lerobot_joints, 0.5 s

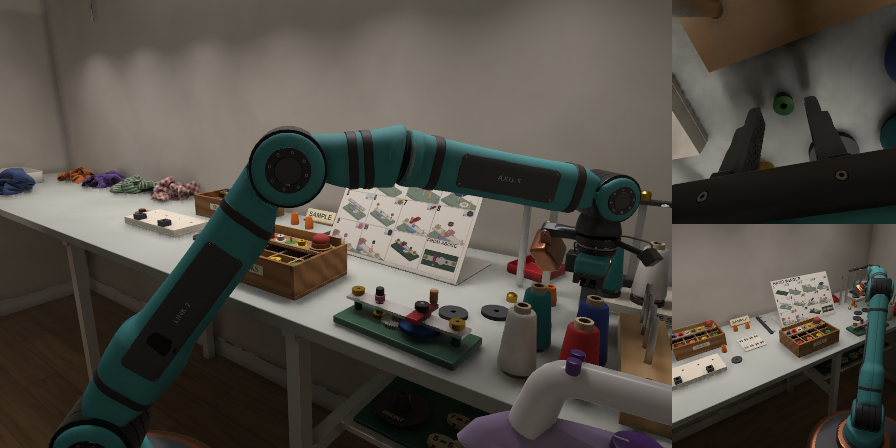R joints 27 31 70 0 79 -138, 864 -404 834, 0 0 -100, -93 -36 0, 38. Base. Camera 62 -814 1220, 51 82 -26, 85 -53 -1
{"j1.pos": 26.7, "j2.pos": 31.4, "j3.pos": 69.6, "j4.pos": 0.0, "j5.pos": 78.7, "j6.pos": -137.9, "grip.pos": 35, "forward.pos": 0.0, "left.pos": 0.0, "turn_left.pos": 0.0}

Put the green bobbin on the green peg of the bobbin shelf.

{"j1.pos": 26.7, "j2.pos": 31.7, "j3.pos": 71.1, "j4.pos": 0.0, "j5.pos": 76.9, "j6.pos": -137.8, "grip.pos": 35, "forward.pos": 0.0, "left.pos": -0.2, "turn_left.pos": 0.0}
